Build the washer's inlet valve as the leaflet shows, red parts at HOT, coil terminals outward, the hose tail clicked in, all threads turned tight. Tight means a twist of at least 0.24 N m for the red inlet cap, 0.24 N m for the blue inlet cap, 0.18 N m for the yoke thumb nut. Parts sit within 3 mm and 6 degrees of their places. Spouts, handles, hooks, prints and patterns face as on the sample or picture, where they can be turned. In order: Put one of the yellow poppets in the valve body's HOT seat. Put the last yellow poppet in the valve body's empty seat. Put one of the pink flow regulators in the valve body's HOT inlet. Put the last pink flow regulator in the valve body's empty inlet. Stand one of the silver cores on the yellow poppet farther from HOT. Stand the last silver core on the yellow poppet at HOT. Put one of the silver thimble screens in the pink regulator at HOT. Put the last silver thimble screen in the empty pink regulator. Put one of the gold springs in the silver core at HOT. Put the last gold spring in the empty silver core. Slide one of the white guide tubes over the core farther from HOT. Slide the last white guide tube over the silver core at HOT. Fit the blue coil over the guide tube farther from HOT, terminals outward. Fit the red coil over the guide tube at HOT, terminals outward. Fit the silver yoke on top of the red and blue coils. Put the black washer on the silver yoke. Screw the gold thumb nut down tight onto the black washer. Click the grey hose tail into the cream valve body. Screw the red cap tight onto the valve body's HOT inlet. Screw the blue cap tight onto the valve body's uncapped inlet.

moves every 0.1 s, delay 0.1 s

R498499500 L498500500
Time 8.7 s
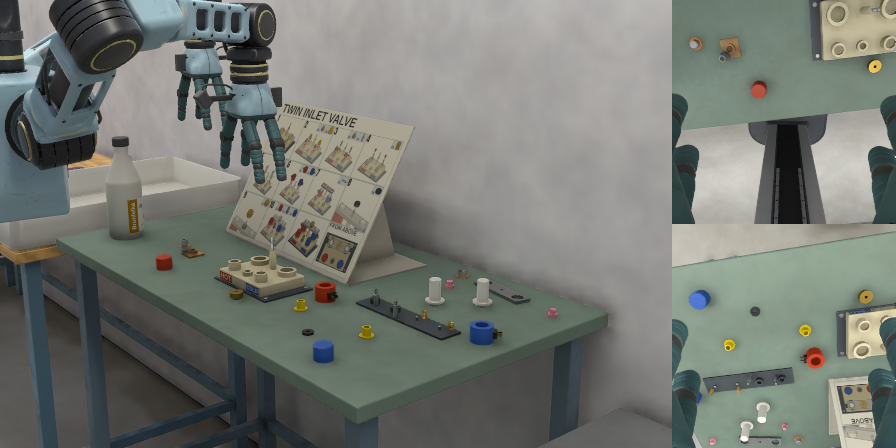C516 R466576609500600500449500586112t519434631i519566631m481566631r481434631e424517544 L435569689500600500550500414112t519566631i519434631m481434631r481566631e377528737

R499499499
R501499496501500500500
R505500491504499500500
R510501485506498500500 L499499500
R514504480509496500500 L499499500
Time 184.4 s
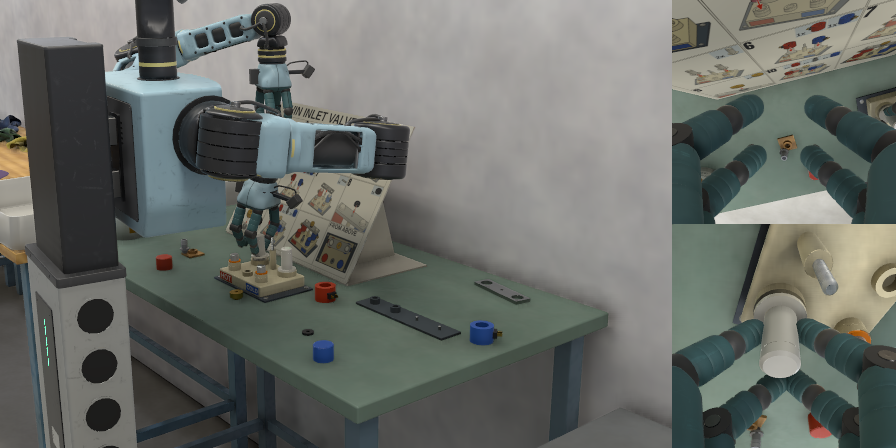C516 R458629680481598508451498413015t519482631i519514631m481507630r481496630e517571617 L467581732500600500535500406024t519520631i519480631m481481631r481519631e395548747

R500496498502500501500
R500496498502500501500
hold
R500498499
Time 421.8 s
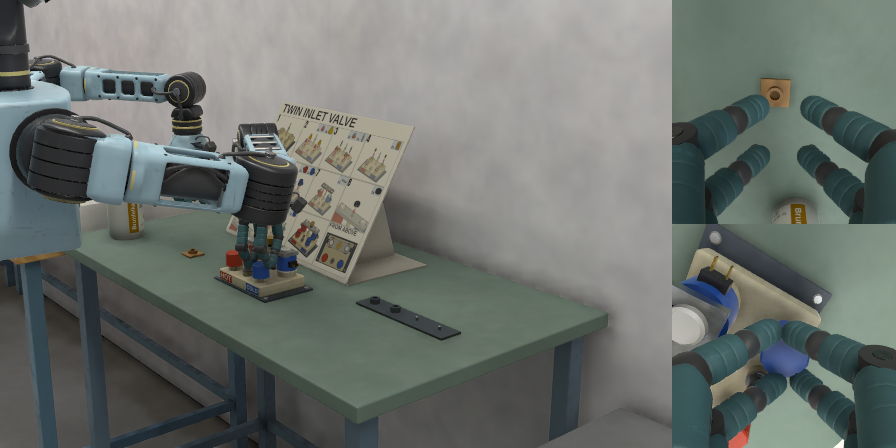C516 R465629652500600500464500407000t519491630i519507628m481511631r481494628e472577576 L425613708500600500424500435018t518517631i519483631m481483631r481517631e349555718

hold
Rt499507497i500491496m500485493r500509496
Rt499501499i500499499m500493496r500501499
Rt499494501i500507502m500502500r500492502
Rt500492502i500510503m500505501r500489503
Rt500493501i500512503m500505500r500487503
Rt500494501i500513504r500486504
Rt500498500i500514504r500485504
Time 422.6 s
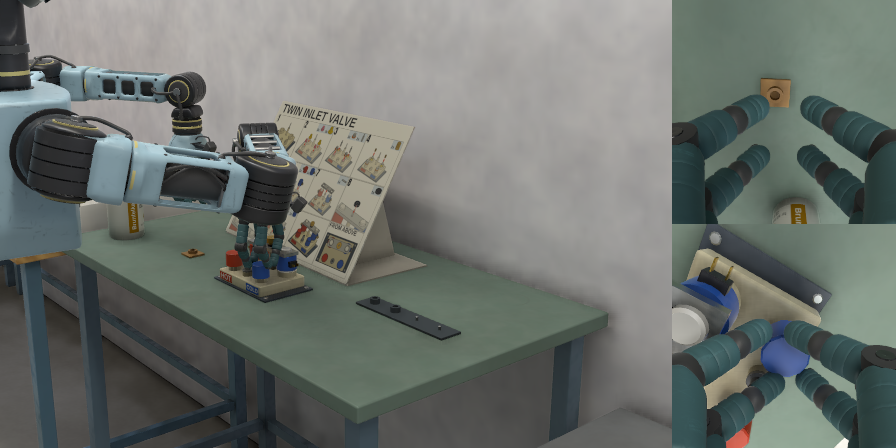C516 R465629652500600500464500407006t519486631i519508628m481515631r481493628e472577576 L425613708500600500424500435018t518517631i519483631m481483631r481517631e349555718

R499502498i500513504m500501500r500487503
R499499498i500508502m500499500r500498501
R500494498i500499499r500503499
R500488499i500495499r500505499
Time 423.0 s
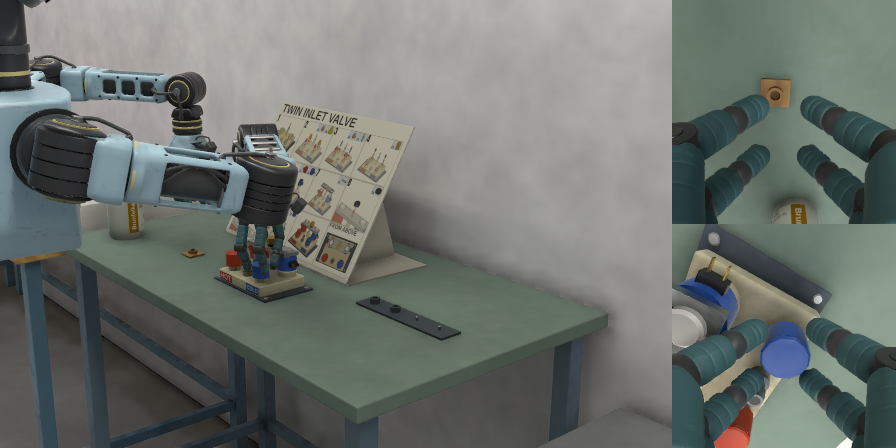C516 R465629652500600500463500407022t519483631i519521632m481518631r481478632e472577576 L425613708500600500424500435018t518517631i519483631m481483631r481517631e349555718

R499481499
R499479499
R499481498
R500486498
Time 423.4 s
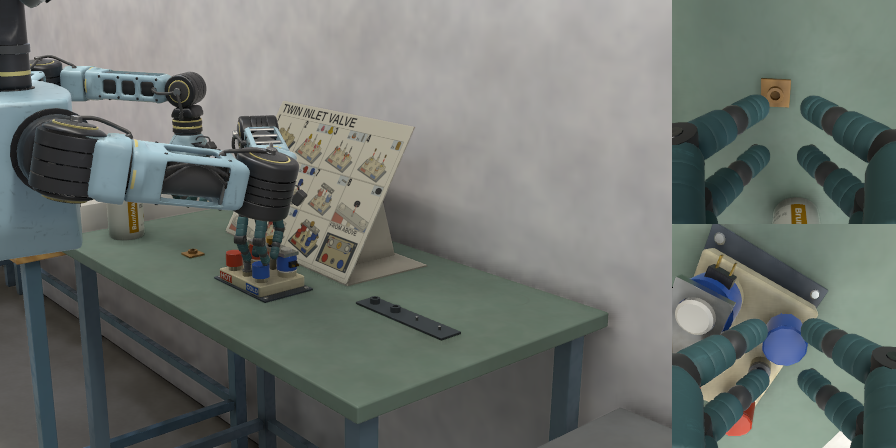C516 R465625652500600500463500407019t519483631i519518631m481517631r481482631e472575576 L425613708500600500424500435018t518517631i519483631m481483631r481517631e349555718

hold
R500496499
hold
hold
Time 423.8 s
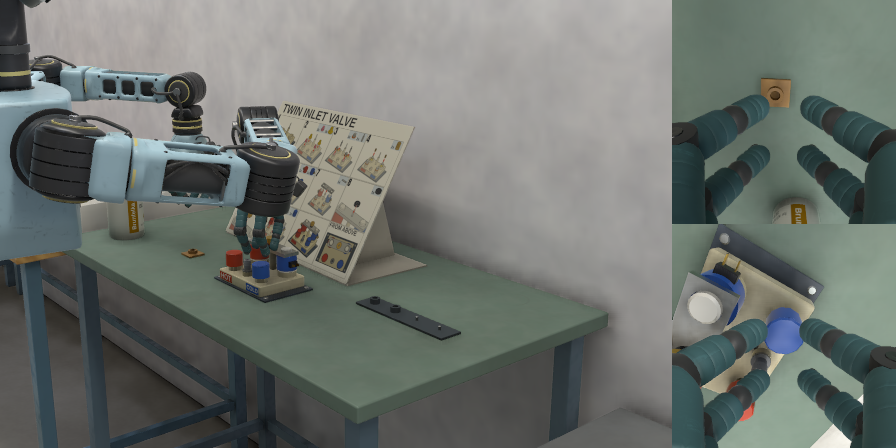C516 R465621652500600500463500407018t519483631i519517631m481517631r481482631e472574576 L425613708500600500424500435018t518517631i519483631m481483631r481517631e349555718

hold
R499495497t500494500i500506500m500506500r500494500
R498491495t500484500i500516500m500516500r500484500
R496486485r500485500
R492483474t500490500
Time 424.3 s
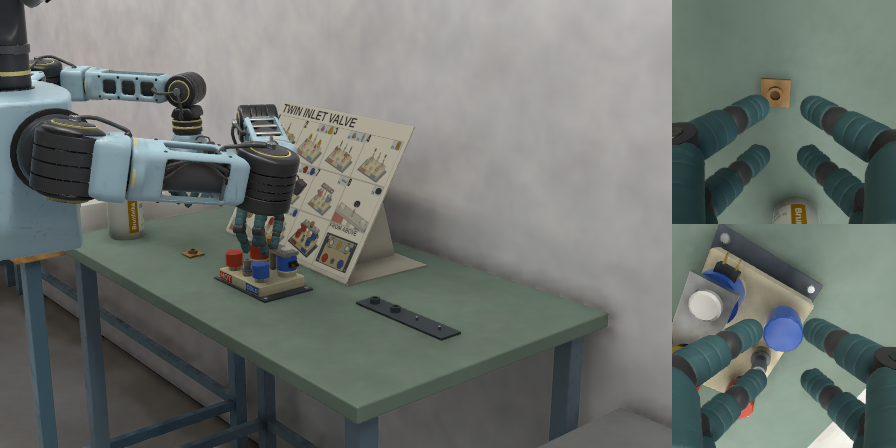C516 R465621652500600500463500407023t519480631i519519631m481519631r481480631e472573576 L425613708500600500424500435018t518517631i519483631m481483631r481517631e349555718

R488483459
R484486448500500500500
R482490440e513494452
R481493437e511491449
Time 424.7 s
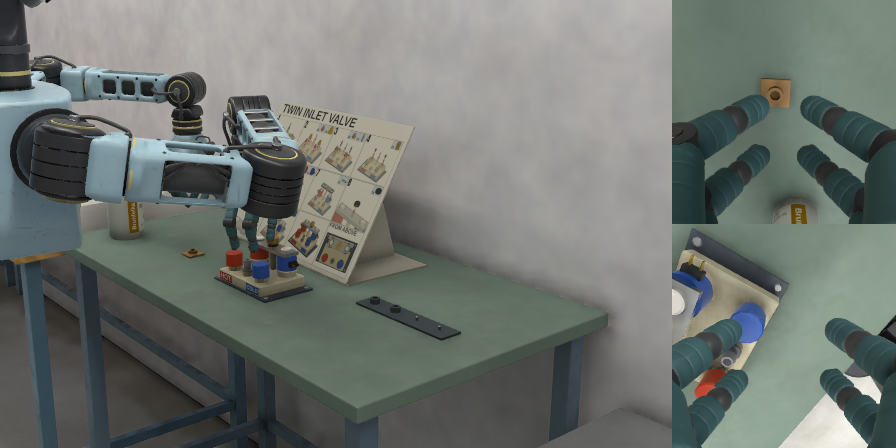C516 R461615641500600501463501407049t519467631i519533631m481532631r481467631e476572567 L425613708500600500424500435018t518517631i519483631m481483631r481517631e349555718

R480495435
R480497436
R481497441
R484498449
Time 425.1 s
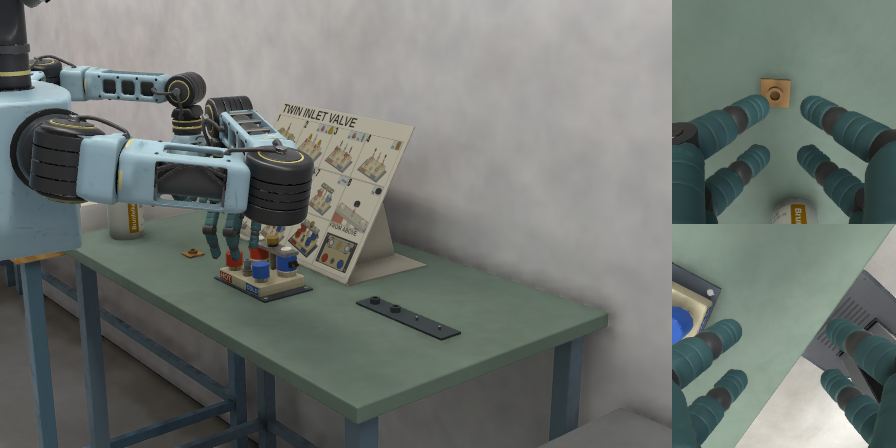C516 R455613622501600501463501407050t519467631i519533631m481533631r481467631e479570550 L425613708500600500424500435018t518517631i519483631m481483631r481517631e349555718

R487498461
R491499473
R494499484
hold
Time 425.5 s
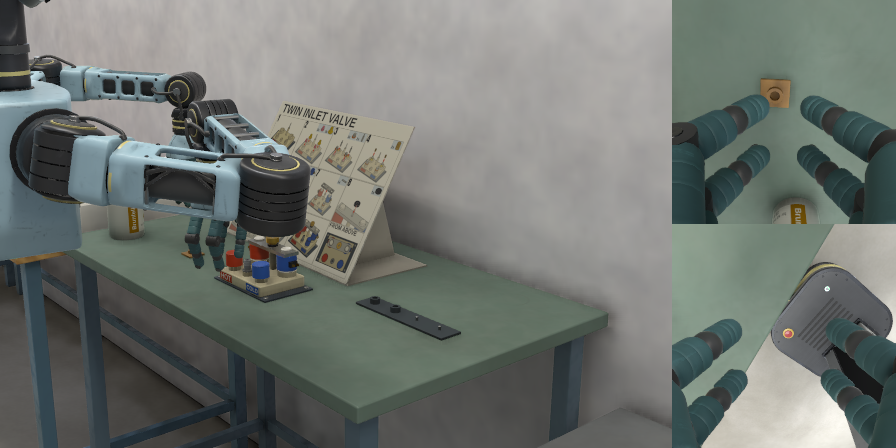C516 R451613609500600501463501407050t519467631i519533631m481533631r481467631e478570538 L425613707500600500424500435018t518517631i519483631m481483631r481517631e349555718

hold
hold
hold
hold
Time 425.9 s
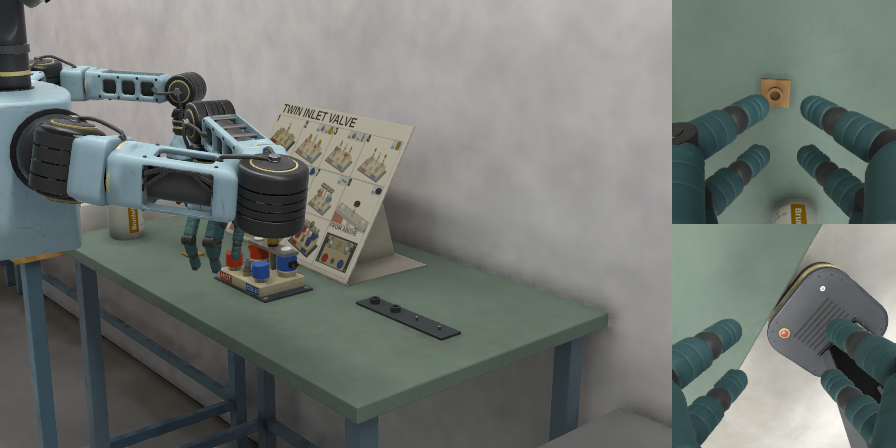C516 R450613606500600500463500407050t519467631i519533631m481533631r481467631e478570536 L425613708500600500424500435018t518517631i519483631m481483631r481517631e349555719

hold
hold
hold
hold
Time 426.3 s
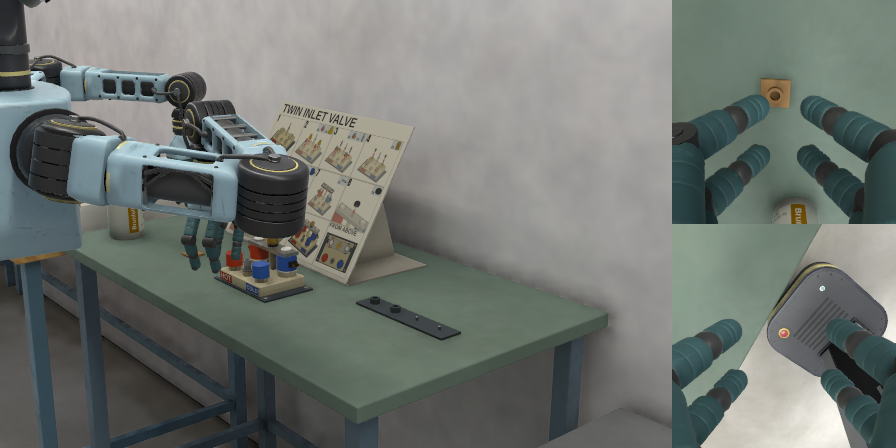C516 R450613606500600500463500407050t519467631i519533631m481533631r481467631e478570536 L425613708500600500424500435018t518517631i519483631m481483631r481517631e349555718

hold
hold
hold
hold
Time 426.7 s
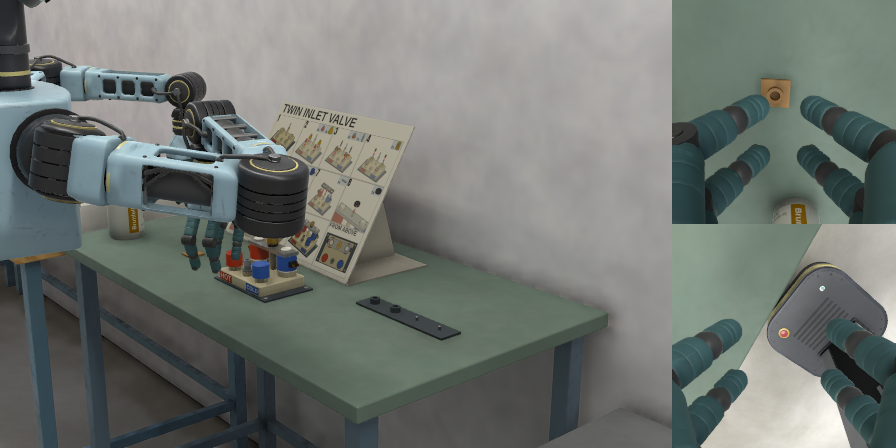C516 R450613606500600500463500407050t519467631i519533631m481533631r481467631e478570536 L425613708500600500424500435018t518517631i519483631m481483631r481517631e349555718

done
